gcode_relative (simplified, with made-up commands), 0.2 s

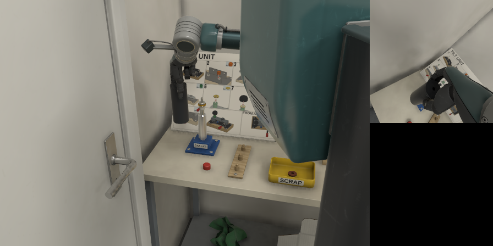R 607 152 246, 4 0 -100, 100 0 4, 42, tips 15 17 124, 24 75 125, 6 75 125, -10 43 56, -22 42 51. Base. Camera -420 279 666, 88 -12 -46, -16 -99 -4

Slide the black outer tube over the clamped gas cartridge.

G91 G1 X15.1 Y-20.5 Z33.2 A0.0 B0.0 C0.0 S27.5
